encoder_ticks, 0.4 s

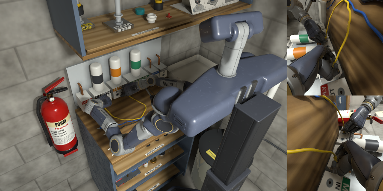R joints 3 45 -46 49 55 -30 -90, 683 36 70, 73 -2 -68, 2 100 0, 13, tips 17 27 106, 17 67 108, 6 43 74, -10 40 66, -22 40 59. L joints 35 41 -41 53 77 -55 -129, 668 220 69, 73 -1 -68, 2 100 0, 1, tips 18 -34 106, 19 -56 108, 6 -44 72, -10 -40 64, -21 -39 58. Torso joints 717. Base. Camera -330 622 1040, 62 -45 -65, -58 -82 1
2082,2561,1519,2604,2676,1704,1026,13,17,27,106,17,67,108,6,43,74,-10,40,66,-22,40,59,2446,2519,1576,2651,2928,1420,581,1,18,-34,106,19,-56,108,6,-44,72,-10,-40,64,-21,-39,58,717,0,0,2048

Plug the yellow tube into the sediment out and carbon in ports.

2079,2564,1520,2595,2684,1706,1020,14,17,27,106,17,67,107,6,43,74,-10,40,66,-21,40,59,2421,2543,1587,2607,2944,1427,566,0,19,-50,97,21,-42,99,6,-44,68,-10,-40,60,-21,-40,54,717,0,0,2048
